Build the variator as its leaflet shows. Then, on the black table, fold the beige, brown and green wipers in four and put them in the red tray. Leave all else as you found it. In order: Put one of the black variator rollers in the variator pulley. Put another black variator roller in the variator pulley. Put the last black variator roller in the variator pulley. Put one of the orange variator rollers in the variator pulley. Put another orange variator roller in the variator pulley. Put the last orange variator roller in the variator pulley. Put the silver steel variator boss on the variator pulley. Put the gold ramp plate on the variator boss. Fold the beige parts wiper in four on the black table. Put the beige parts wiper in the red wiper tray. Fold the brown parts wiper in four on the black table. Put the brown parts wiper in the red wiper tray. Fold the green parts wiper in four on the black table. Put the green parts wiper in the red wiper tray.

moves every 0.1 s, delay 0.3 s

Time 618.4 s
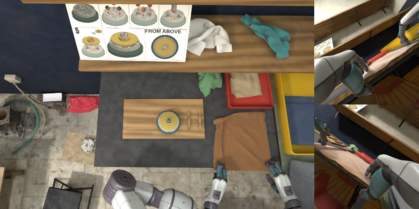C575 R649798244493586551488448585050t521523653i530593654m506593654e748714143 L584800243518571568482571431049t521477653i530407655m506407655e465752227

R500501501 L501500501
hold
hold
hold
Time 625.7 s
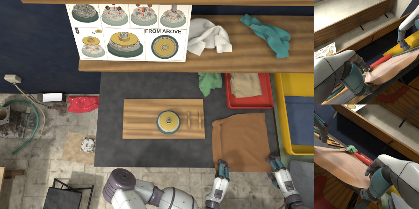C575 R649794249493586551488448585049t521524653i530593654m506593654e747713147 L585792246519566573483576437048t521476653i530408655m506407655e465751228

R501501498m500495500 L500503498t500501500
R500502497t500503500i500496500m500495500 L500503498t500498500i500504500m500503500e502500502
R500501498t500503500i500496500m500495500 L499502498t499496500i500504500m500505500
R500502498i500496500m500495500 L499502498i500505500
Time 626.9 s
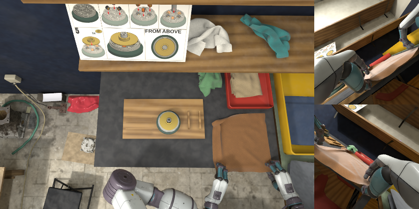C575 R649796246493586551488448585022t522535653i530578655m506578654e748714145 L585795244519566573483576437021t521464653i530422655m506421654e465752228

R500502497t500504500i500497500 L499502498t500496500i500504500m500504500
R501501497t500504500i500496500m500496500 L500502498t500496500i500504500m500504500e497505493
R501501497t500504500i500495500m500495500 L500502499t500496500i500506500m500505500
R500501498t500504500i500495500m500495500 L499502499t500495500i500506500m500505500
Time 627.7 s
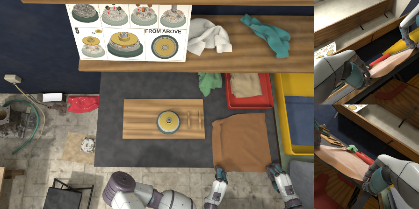C575 R650797244493586551488448585004t522545653i530568655m506569655e748714143 L584797243519566573483576437001t522454653i530433655m506432655e464754225

R500499499t500506500i500497499 L500497500t500491497i500507497
R500496499t500507500 L500494499t501482494i499514495m500506497
R500491499t501509497i500491497m500496499 L500491499t502474491i499518493m501508496
R500488499t502517494i499485495m500493498e503491498 L500488499t503475491
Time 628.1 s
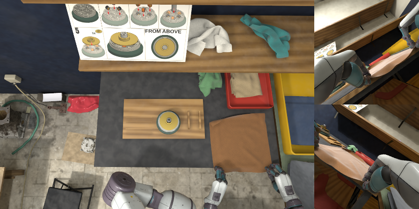C575 R650797244493585552488448585000t521547654i530565656m506568655e748714143 L584797243519566573483576437000t522453655i530435656m506436655e464754225

R500486500499500501500t503524490i499480492m500491496 L500486500498500499500i498517493
R500486502497501501500 L500485502496499499500
R499484506494501501500m501494497 L500484508491498498500e496489506
R499484511492502502500 L499485513488497497500e494485507
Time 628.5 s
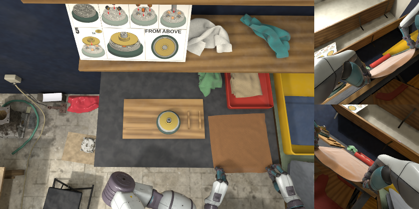C575 R650794244493586551488448585000t521549654i530565656m506565654e748712142 L584794242519566573483576437000t521451654i532438655m506439654e464753225

R499487513493502502500 L499486515488498496500e493483507
R498491511494501502500 L499491512490498497500
R499494507496501501500 L499494508494499499500
R500495504 L500495505497499499500
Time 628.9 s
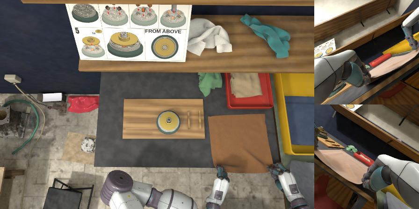C575 R649787246492589544491455589000t521551653i533562655m506564654e749707144 L584787245520574565488567427000t520450654i530437655m506439654e461748228

R500498501 L500498502
hold
hold
hold
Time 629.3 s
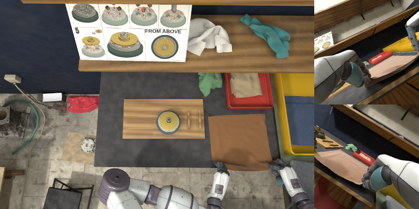C575 R649785249491591540492459591000t521551653i533562655m506564654e749706146 L584785248521578559490562422000t520450654i530437655m506439654e460746228

R500497507498500501500 L500497507497500499500
R500494515496501502500 L499494516493500497500
R500489525494502502500 L498489526489499494500e486476504
R499487530492502502500 L497486531487499493500e484471504
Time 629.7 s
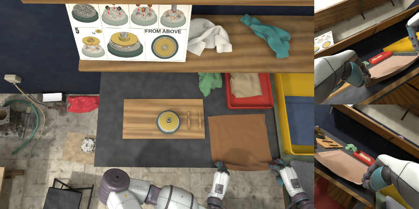C575 R649785249491591540492459591000t521551653i533562655m506564654e749706146 L584785248521578559490561422000t520450654i530437655m506439654e460746228

R500482532492502503500 L498481532485499492500e483468504
R500479529492503503500 L498478530485499492500e483468503
R500476525492503503500 L498475526485499493500e486468504
R500474523491502502500 L499473523485499495500
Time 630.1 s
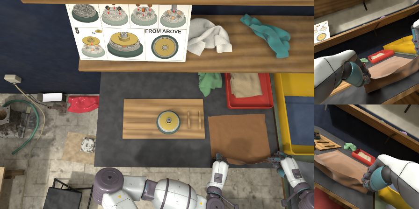C575 R649781258489594532495467594000t521551653i533562655m506564654e748704153 L584781258526584547496549413000t520450654i530436655m506439654e456738230

R501471522490501501500e496475521 L499470523485500497500
R501467521490500500500e494472522 L500466522485500499500
R500464519491500499500e494472520 L499463521484500500500
R500462517490500500500e493473519 L499461518484500500500
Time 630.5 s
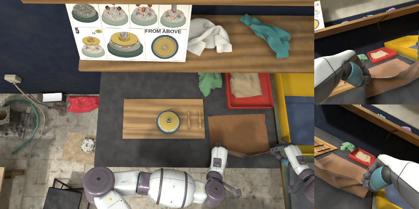C575 R649771268486597521500479598000t521551653i533562655m506564654e747697162 L583771268533590529501530405000t520450654i530436655m506439654e450726231

R500460514490500500500e493474517 L500459514484500500500
R500460510490500500500e494473514 L500460510485500500500
R500459505490500500500 L501459506485500500500
R500459501490500500500 L500459502486500500500e504474508
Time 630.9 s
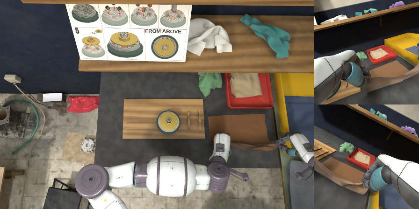C575 R649757275486599508500492600000t521551653i534562655m506564654e744686170 L583757275534594509501509400000t520450654i530436655m506439654e449712235

R500456497490500499500 L500456497486500500500e504473507
R500455494490500499500 L500455493486501500500e506474507
R500457490489500500500 L500458490486501500500e506478507
R500462488489500500500 L500462488486500500500
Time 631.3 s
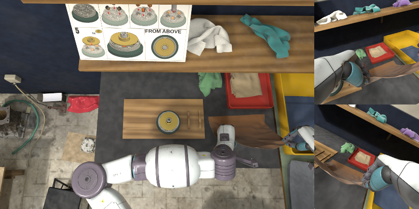C575 R649740276486599494499506600000t521551653i534563655m506564654e742677174 L583740276535593490501490401000t520450654i530436655m506439655e450702239

R500469487489500500500 L500470487486500500500
R500478484490500499500 L500479485485500501500
R501486479490500499500 L500488480484500501500
R501492472490500500500 L500493473483500500500
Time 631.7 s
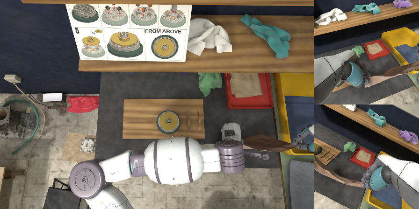C575 R649724271486597481499519598000t521551653i534563655m506564654e740668175 L583724271535590473500471404000t520450654i530436655m506439655e452693241

R501495466489500500500e503494490 L500496467482500500500
R501497463490500500500 L500498463482501501500
R500499463490500499500 L500501464484501501500e500500500
R500504465491500500500 L500505466485500500500
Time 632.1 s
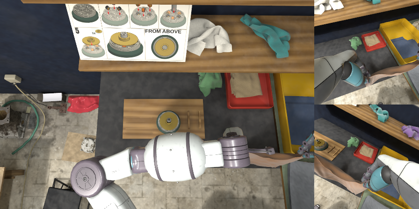C575 R649718261486594468499532595000t521551653i534563655m506564654e740665174 L583718261535582454500451413000t520450654i530436655m506439655e454690243

R500508467491500500500 L500510467487500500500
R500515468492500500500 L500516468488500500500
R501518474492500499500 L500520475489500500500
R501521482493500500500 L500522483491500500500
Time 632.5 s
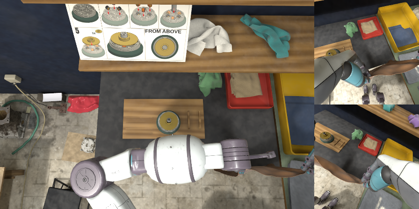C575 R649718246486589457499544590000t521551653i534563655m506564654e742664169 L583718246535570438500434425000t520450653i530436655m506439655e454690242

R500525492495500500500 L500526492
R500530498e501507501 L500530497
R500534500 L500535500e497513496
R500537500 L500537500501500500500e496512495
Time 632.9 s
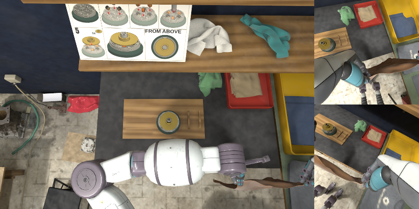C575 R649725236486584448499552585000t521551653i534563655m506564654e744667166 L583725236535561429500425434000t520450653i530436655m506439655e453696241

R500535500 L499535500502500500500
R500535500 L499535500503500500500
R500530503502500500500 L500530504504500500500
R500526508503500500500 L500526509505500500500
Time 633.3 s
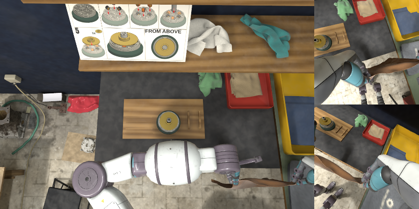C575 R649739236486584447499553585000t521551653i534563655m506564654e744670167 L584739236535562429500425434000t520449653i530436655m506439655e451701240

R500523516503500500500 L500523516506499500500
R500522523503500500500 L500521522506499500500
R500520528503500500500 L499519528506500500500
R500519530504501500500 L499518530507500500500
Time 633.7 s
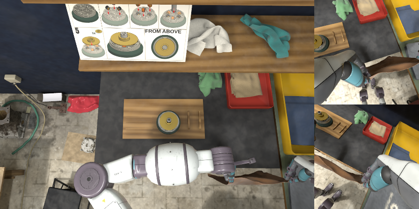C575 R649750238486585449499552586000t521551653i534563655m506564654e744675168 L583751238534565432500428431000t520450653i530436655m506439655e451706238

R500516530504501500500e493502518 L500515529507499500500e502501501
R500513528504500500500 L500513527507499500500
R500510528504500500500 L500510528508500500500
R500510529504500500500 L500510528508500500500
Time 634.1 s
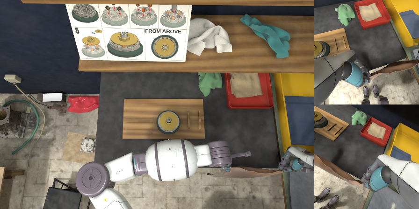C575 R649759250486587452500548588000t521551653i534563655m506564654e742679175 L583759250534571438500434425000t520450653i530436655m506439655e451709238

R500509530504500500500 L500508529508500500500
R500509531504500500500e491502517 L500508529508499500500
R500508530 L500508530508499500500
R500508529503501500500 L500508529508500500500
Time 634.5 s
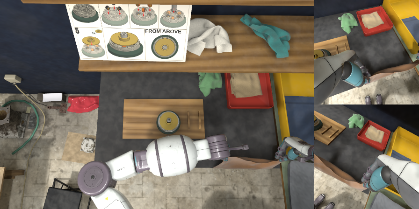C575 R649763261486589456499544590000t521551653i534563655m506564654e739680182 L583763261534576445500442419000t520450653i530436655m506439655e452710239

R499509528504501500500 L500508528507500500500e504500503
R500509528504500500500 L500508528506500500500e504499504
R500508528504500500500 L500508528505499500500
R501509528503500500500e491503514 L499509527505499500500
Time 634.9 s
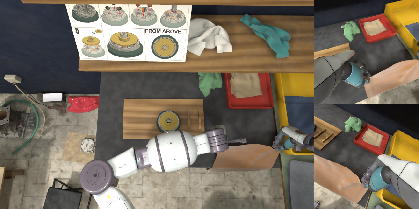C575 R649766274486590459500541591000t521551653i534563655m506564654e735681189 L583767274534582453500450413000t520450654i530436655m506439655e454711240

R500509527503500499500 L500507526506500500500
R500508526503500499500 L500508525506500500500
R499509523503500500500 L500510524
R500508523 L500508523503499500500
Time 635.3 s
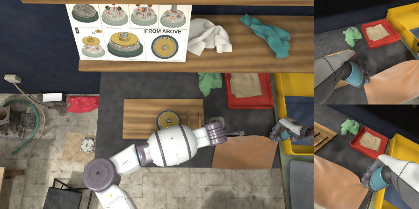C575 R649770285486592463499537593000t521551653i534563655m506564654e731684195 L583770285534585459500456410000t520450654i530436655m506439655e456711241

R500509523 L500507523503500500500
R500509522e490503513 L500508522503500500500
R500508521e489502514 L499509521503500499500
R500508520 L499509520
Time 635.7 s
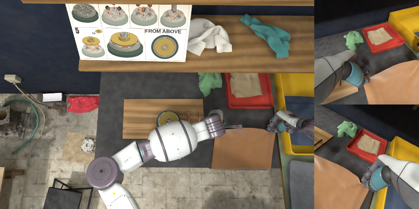C575 R649774295486593465499535594000t521551653i534562655m506564654e727686201 L583773295534587463500461408000t520450654i530436655m506439655e458713242

R500508520 L500508519502499500500
R500509518 L501508517502499500500e506500504
R500508514 L501507514502500500500
R500505510 L499505511502500500500
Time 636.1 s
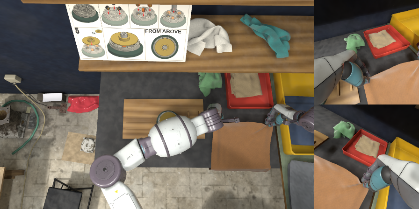C575 R648777303486593465499535594000t521551653i534562655m506564654e723687207 L583777303534587465500463407000t520450654i530436655m506439655e460715244

R500502506 L499503506
R500501503
L500500501
hold
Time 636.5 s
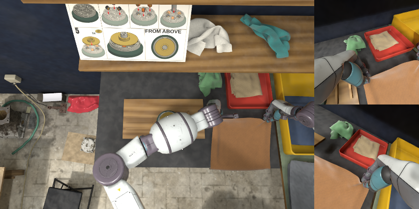C575 R649780309486593465499535594000t521551653i534562655m506564654e719690210 L583780309534588467500465406000t520450654i530436655m506439655e463715245

hold
hold
hold
hold
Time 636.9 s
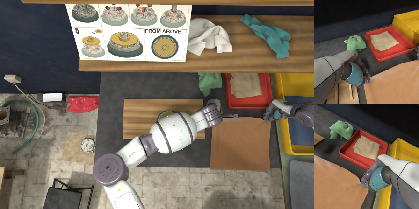C575 R649780309486593466499535594000t521551653i534562655m506564654e719690211 L583780309534588468500466406000t520450654i530436655m506439655e463716245

hold
hold
hold
hold
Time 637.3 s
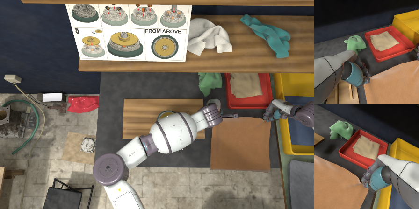C575 R649780309486593466499535594000t521551653i534562655m506564654e719690211 L583780309534588468500466406000t520450654i530436655m506439655e463716245

hold
R500500501 L500500501
R500500502 L500500503
R499500504 L500500505
R500501505 L500500506
R500501505 L500500506
R500500504 L501500506
R500499503 L501500506
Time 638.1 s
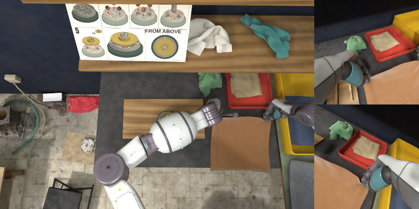C575 R648780310486593466499535594000t521551653i534562655m506564654e718690211 L583780311534588468500466406000t520450654i530436655m506439655e463716245

R500500503 L500500504
L499500503
R500500501
hold
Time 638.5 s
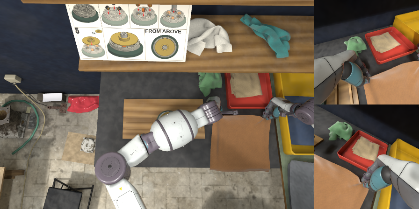C575 R648780312486593466499535594000t521551653i534562655m506564654e717691212 L583780313534588468500465406000t520450654i530436655m506439655e465716246

hold
hold
hold
hold
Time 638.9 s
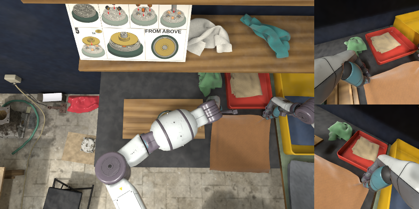C575 R648780312486593466499535594000t521551653i534562655m506564654e717691213 L583780314534588468500466406000t520450654i530436655m506439655e465716246

R500500494501500500500 L500499494501500500500
R499499487502500500500e509495491 L500499487502500500500
R499498479503500500500e514493485 L499498478503500500500
R498497473504500500500 L499498473504500500500
R499497470505500500500 L498498470505500500500
R499499469505500500500 L498500469505500500500e485501489
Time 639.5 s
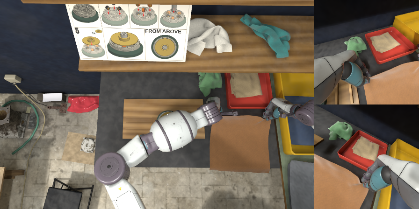C575 R648780310486593467499533594000t521551653i534562655m506564654e719690211 L583780312534589469500467406000t520450654i530436655m506439655e463716245

R499500470506500500500 L498499470506500500500e486498490
R498500470507500500500 L498500470507500500500
R498501469509500500500e520501471 L499501470509500500500
R498501468511500501500e520504469 L498502469511500500500
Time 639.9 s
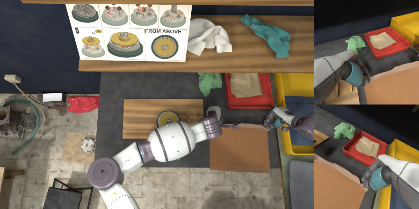C575 R648779299486595473500527596000t521551653i534562655m506564654e726689202 L582779300534591475501473404000t520450654i530436655m506439655e458716241

R498502468512500501500e519507468 L498502469512501500500
R498503468512500500500 L498503469512501501500
R498503469512499499500 L499503470512502502500
R498505469511499499500 L499505471513503504500
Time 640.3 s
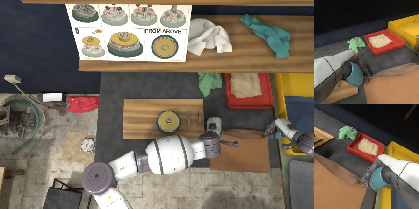C575 R647779288487598486500514599000t521551653i533562655m506564654e734689191 L582779289534593487501486401000t520450654i530436655m506439655e452717236

R498506470511498498500 L500506473514504505500
R498507471511497497500e510513473 L500507473514505507500e502510498
R498508471512497497500e509513474 L500508474514506508500
R498509472512497497500 L500509475514506508500
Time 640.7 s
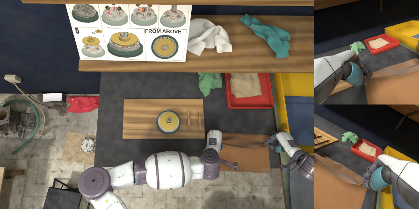C575 R646780276487599503499497600000t521551653i533562655m506564654e741694178 L581780277532595503498504400000t520450654i530436655m506439655e448721231

R498510474511498498500 L500510476514506507500
R498510476510498498500 L499510477514505506500
R499511477510498498500 L499511478513505505500
R499512478509498499500 L499513478512505504500e502516492
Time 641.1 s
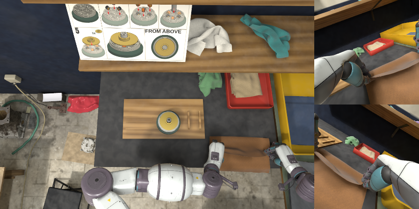C575 R646783265491598519495481598000t521551653i533562655m506564654e744700167 L580783268523595520490523403000t520450654i530436655m506439655e449726230

R499513480509498499500 L499513480512504503500e501515492
R499513482509498499500 L499513481513504502500e500515491
R500513483509498499500 L500513482513505502500
R500511484509498499500 L499512483512505502500
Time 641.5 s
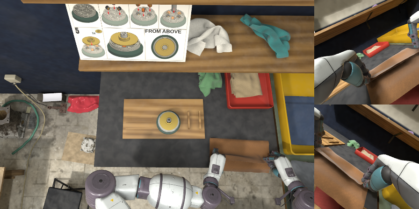C575 R645787256493595532491468594000t520551653i533562655m506564654e746707158 L580787259519592536481539410000t520450654i530436655m506439655e450733227

R499508485507499500500 L500509485509503501500
R499505487504499500500 L499507488506502501500
R500503491 L500504492
R501502495 L500503495
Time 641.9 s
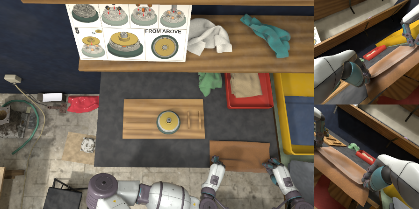C575 R645791249494590543488456589000t520551653i533562655m506564654e747712151 L580791253519585550474553419000t520450654i530436655m506439655e450739223

R500502498 L500501497
R500501499e500498502 L500501498
hold
hold
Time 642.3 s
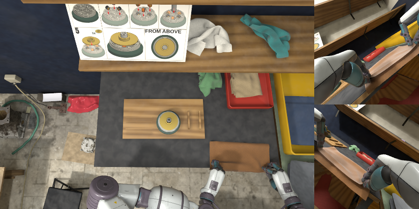C575 R645792245493588546487453587000t520551653i533562655m506564654e747713148 L580793249519582554472557423000t520450654i530436655m506439655e450742221

hold
R500501499 L500500499
R500501497 L499500498
R500502495 L499501496
R499502494 L499501495e501500501
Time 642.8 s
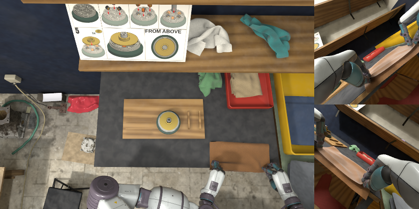C575 R645793245493588546487453588000t520551653i533562655m506564654e747713148 L580793248519582554472557423000t520450654i530436655m506439655e450742221

R499502495 L500501495
R500501497t503521492 L500500496
R501500499t503515494i496490495m500497498 L500500497t503484494i499512495m500503497
R500498499t502507498i497497498m500499500 L500498499t502491498i500505498m500500499
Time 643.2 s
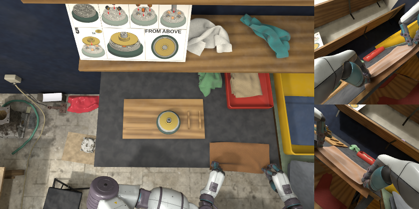C575 R645793243493589546487453588000t520551653i533562655m506564654e747713147 L579793247519582554472557423000t520450654i530436655m506439655e450742221

R500497499t501497500i497507500m500505501 L500497499t501501500i500496500m500494500
R500497498t502498500i498504500m500503501 L499498498t501500500i500499499m500497500
R501498497t502495500i498506499m500506500 L499499497t502504500i499497499m500495500
R501498497t502497500i499503499m500502500 L499499498t502501500i499500499m500499500
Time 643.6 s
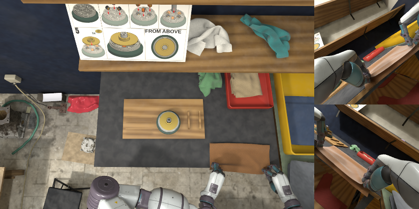C575 R645793242493588546487453588000t520551653i532564655m506565654e748713147 L579793246519582554472557423000t520449654i530435655m506437654e450743221

R500498497t501495500i499505499m500504500 L499498498t502504499i499496499m500496500
R500498498t500498500i500502500 L499498498t500502500i500498500m500499500
R500499497t500495500i501504501m500505500 L499499498t500505500i500495500m500495500
R501498498t500497500i501502501m500503500 L499499498t499502500i500498500m500498500
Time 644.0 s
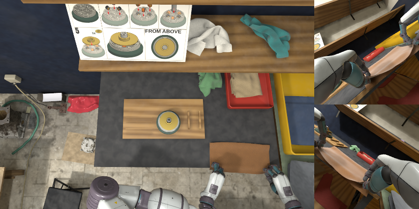C575 R645792242493588546487453588003t521547653i529570654m506570654e748712146 L579792245519582554472557423000t521452654i530432655m506432654e450743221

R500497498t500495500i500505500m500505500 L499497498501501499500t500505500i500495500m500495500
R500494500t500493500i500507500m500507500 L500494499502502499500t500507500i500493500m500493500
R500491500t500490500i500510500m500510500 L500492499504503499500t500510500i500490500m500490500
R500488500 L500489499505504498500t500510500i500490500m500490500
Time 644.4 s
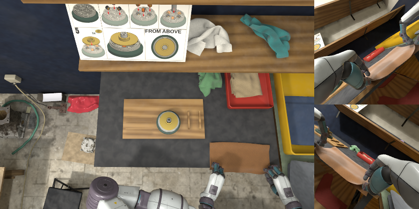C575 R645792241493588546487453588012t522542653i530574655m506574654e748712144 L579791244519582554472557423006t521456653i529428654m506429654e449742220

R500489500 L499490499504504498500
R500492500 L499492500503503498500e494492499
R500496500 L499495501502502499500
R500498500
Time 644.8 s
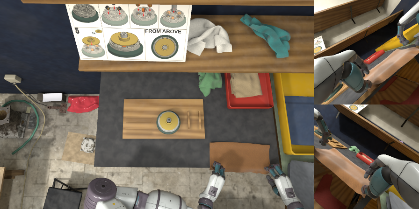C575 R645788240493588546487453588029t521533653i530583654m506583654e749711143 L579788244523579557470561427025t521465653i530419654m506419654e447741219

hold
L500500499
hold
hold
